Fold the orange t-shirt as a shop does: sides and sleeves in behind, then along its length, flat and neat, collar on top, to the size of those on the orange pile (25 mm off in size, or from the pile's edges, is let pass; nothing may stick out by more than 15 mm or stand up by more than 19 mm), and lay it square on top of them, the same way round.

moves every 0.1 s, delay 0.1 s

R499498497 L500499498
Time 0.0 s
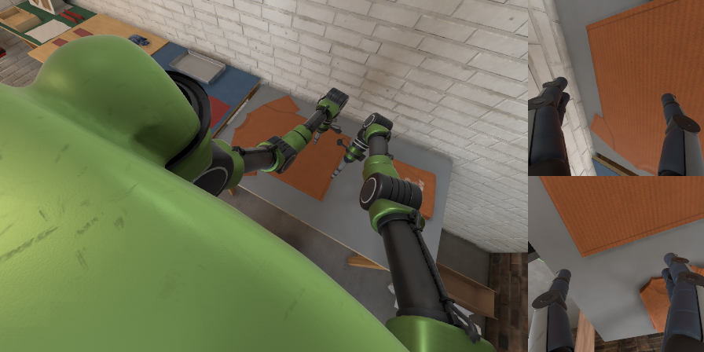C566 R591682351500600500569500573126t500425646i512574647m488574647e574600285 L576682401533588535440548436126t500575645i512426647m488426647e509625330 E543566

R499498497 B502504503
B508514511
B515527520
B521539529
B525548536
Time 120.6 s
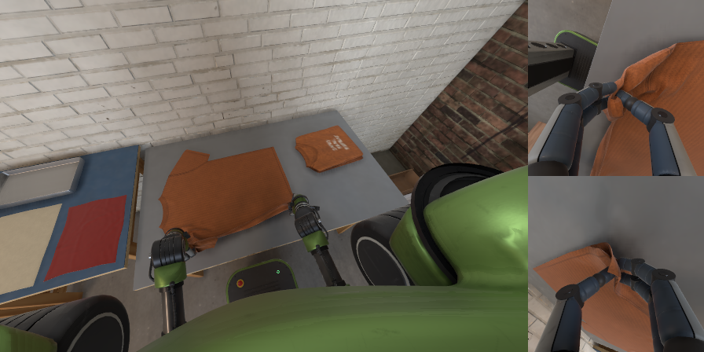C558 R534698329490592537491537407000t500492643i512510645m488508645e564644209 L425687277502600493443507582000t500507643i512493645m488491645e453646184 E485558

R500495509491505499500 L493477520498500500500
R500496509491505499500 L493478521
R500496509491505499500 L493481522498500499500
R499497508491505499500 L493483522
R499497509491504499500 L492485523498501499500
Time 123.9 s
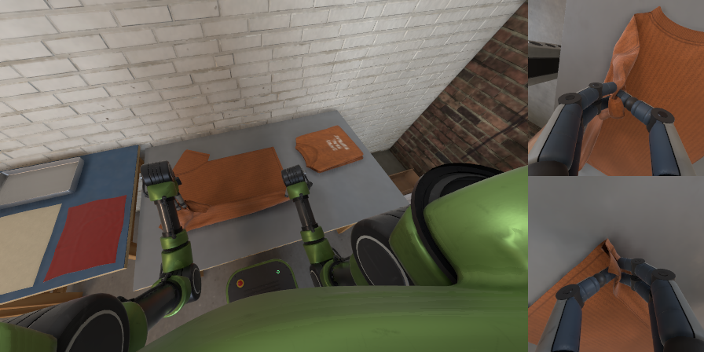C558 R535697351500599489469490405000t500492642i512510646m488508645e554657259 L415675328508595471448528580000t500507643i512493645m488491645e440654255 E485558

R498502510491503501500 L493512525494501498500
R499503509491503501500 L494514525493501498500
R499503510491503502500 L494516524493501498500
R499504509491503502500 L494518524493501498500
R498505509491503502500 L494520523493501498500
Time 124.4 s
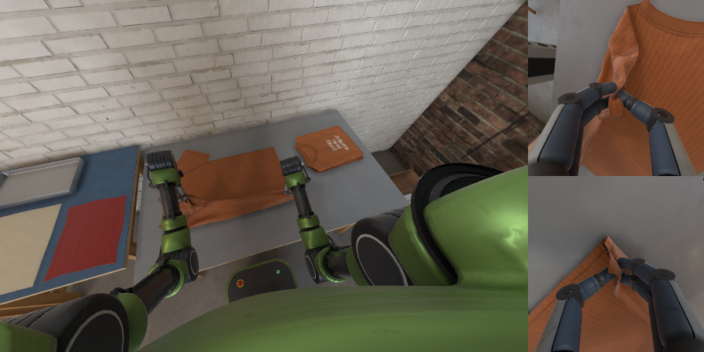C558 R535698355499597477466478409000t500492642i512510646m488509645e551656269 L412680338510592462449538578000t500507643i512493645m488491645e437650266 E485558

R498506509491503502500 L494521521493501498500
R499505509492503502500 L494522520494500498500
R499506509491503503500 L495523519494500498500
R499506508492503503500 L495523518494501498500
R499506508491503503500 L496524516494501497500
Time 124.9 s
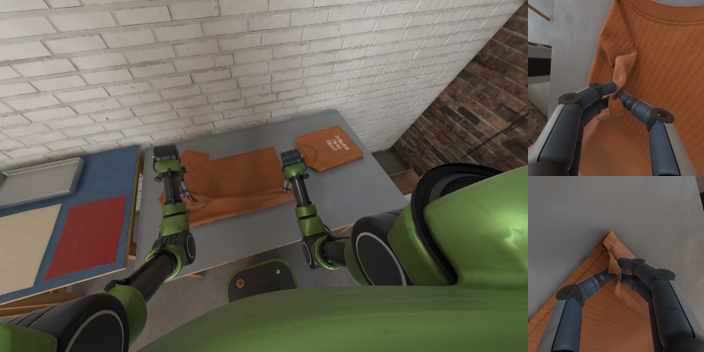C558 R534700358494594465463466414000t500493642i512510646m488509645e549655279 L410688346513587453451547574000t500507643i512493645m488491645e434645277 E485558

R499507507492503503500 L496525515494501497500
R500506506492503503500t500508497 L496524513495501498500
R500506505493502503500 L497522511495501498500
R500505504494502502500 L498518508
Rt500508497i500491496 L499513505498500499500
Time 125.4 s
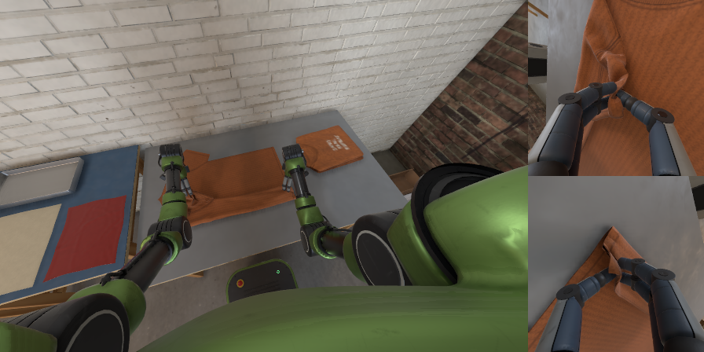C558 R533703361489589455461455420000t500493642i512510646m488509645e548653287 L408698352515582445454555570000t500506643i512493645m488491645e431639286 E485558

R500502501498501501500 L499508502499500500500
hold
Rm500492497
hold
Rt500508497i500490496
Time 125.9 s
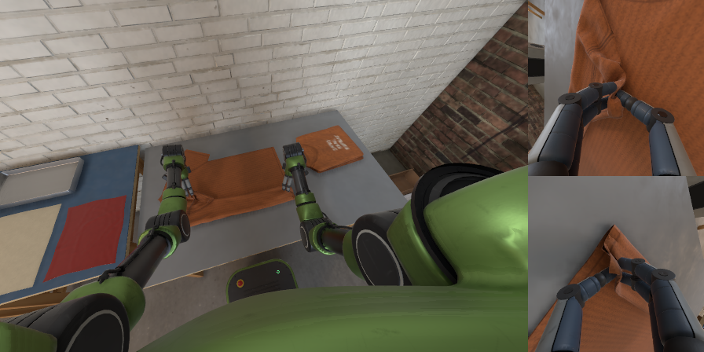C558 R533704362487587452461451422000t500493642i512511646m488510646e548652289 L408702353515581443455557569000t500506643i512493645m488491645e430636290 E485558

Rm500491496
hold
hold
Rt500509496
R500499498
hold
hold
R500499499
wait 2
R500499499499500500500 L501498497
L501497496
R501500499498500501500 L501496493
R501501499498500501500 L502496491
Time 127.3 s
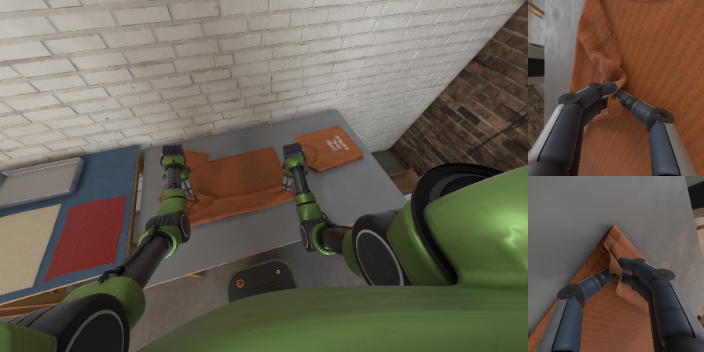C558 R533704361487587452461451422000t500493642i512511646m488510646e548652289 L408701353515581443455557569000t500506643i512493645m488491645e431637289 E485558

R502502499497500501500 L502497489499500499500
R502502499496500501500 L503499489
R502503499496500501500 L503502488498500499500
R501503499496500501500 L503505489497500499500
R501504499497500501500 L502508491496500499500
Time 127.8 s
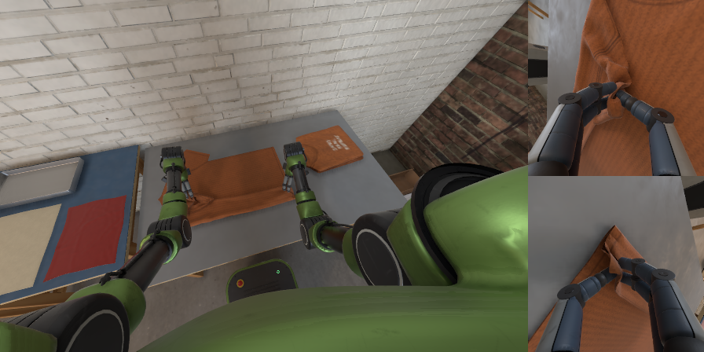C558 R534705361486584448462447424000t500494642i512511646m488510646e548652291 L409701350516581443455557569000t500506643i512493645m488491645e431639286 E485558

R501504499497500501500 L501510493496500499500
R501504499497500501500 L501510496
R500504499497500501500 L501510497497500500500
L501508498
R500502499 L500507499498500500500
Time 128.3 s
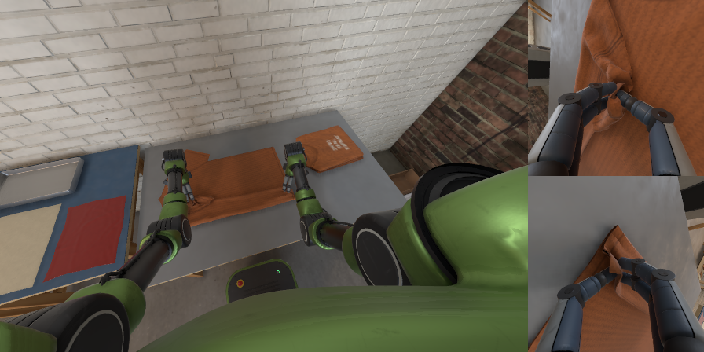C558 R534706361485582444462443427000t500494642i512511646m488510646e548651294 L409705347517578439456561566000t500506643i512493645m488491645e431639287 E485558

R500501499499500500500 L500504499
hold
hold
hold
L500496498501500500500
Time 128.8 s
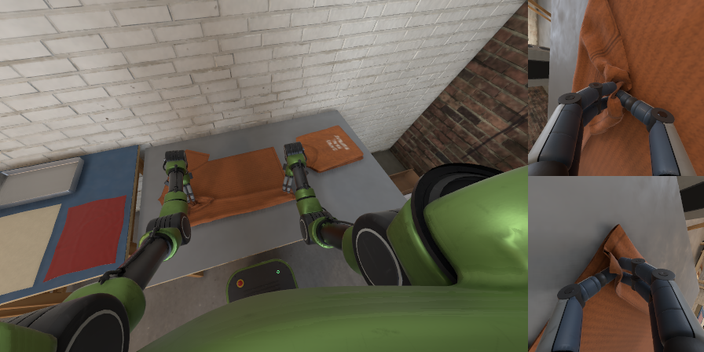C558 R534707361485581443463442428000t500494642i512511646m488510646e548651294 L409706347517576438456562565000t500506643i512492645m488491645e431638288 E485558

L500491498503500500500
L500485497504500501500
L500479496506499502500
R501499499 L501474494507499503500
L502471492508499503500
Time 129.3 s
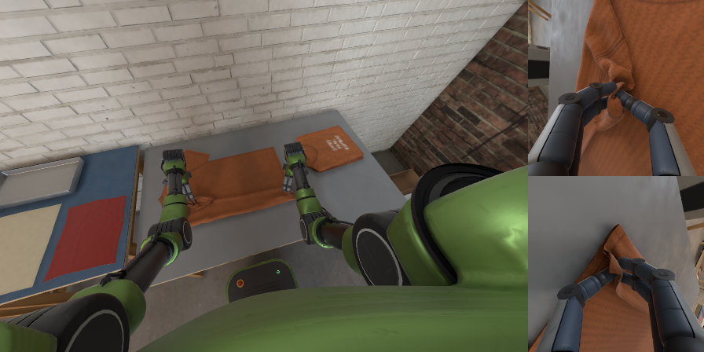C558 R534707361485581443463442428000t500494642i512511646m488510646e548651294 L409702347516580442455559567000t500506643i512493645m488491645e432640285 E485558

L502470490509499503500
L502470488509499503500
L503471485508499503500
L504472482508499502500
L505473479508499502500
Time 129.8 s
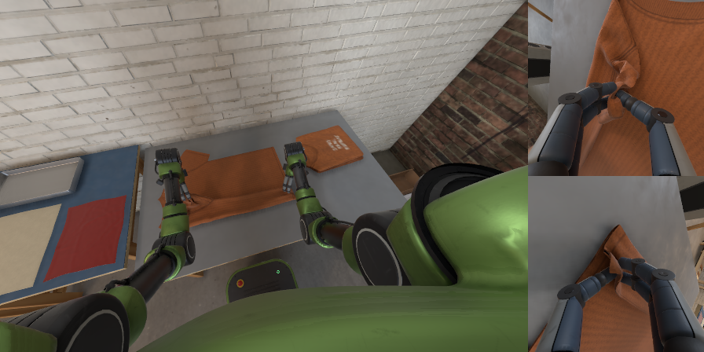C558 R534707361485581443463442428000t500494642i512511646m488510646e548651294 L410691343513587452451548573000t500506643i512493645m488491645e434646275 E485558

L505474476508499502500
L505476474508499503500
L506477473508499503500
L506480473507499502500
L507482473507499502500
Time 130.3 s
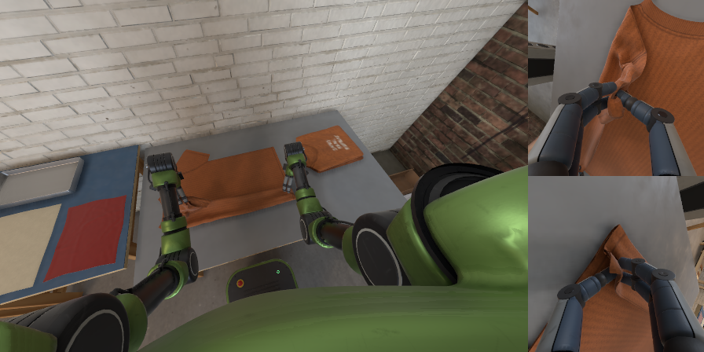C558 R534707361485581443463442428000t500494642i512511646m488510646e548651295 L412681334510592463449537578000t500507643i512493645m488491645e437651264 E485558

L507484471508499502500
L507485470508499503500
L506487471507499502500
R500499499 L506489473506500502500
L505492478505500502500
